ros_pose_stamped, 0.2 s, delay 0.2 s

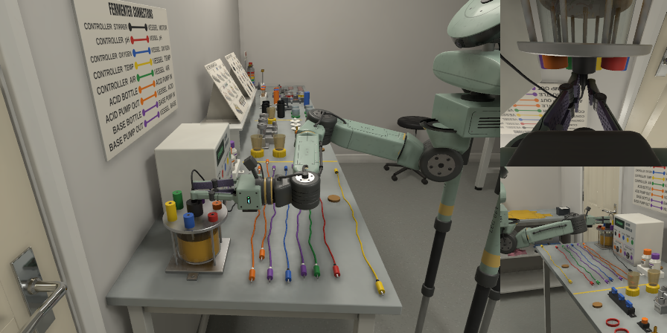R 882 273 182, 100 0 -3, 0 100 -2, 13. Base. Camera 692 969 528, 9 -92 -37, -100 -8 -4
pose: {position: {x: 0.8820, y: 0.2734, z: 0.1815}, orientation: {x: -0.005, y: 0.717, z: -0.008, w: 0.697}}
gripper: {position: 0.0129}
base: {forward: 0.0000, left: 0.0000, turn_left: 0.000}

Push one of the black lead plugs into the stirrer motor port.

pose: {position: {x: 0.8828, y: 0.2738, z: 0.1792}, orientation: {x: -0.006, y: 0.719, z: -0.009, w: 0.695}}
gripper: {position: 0.0000}
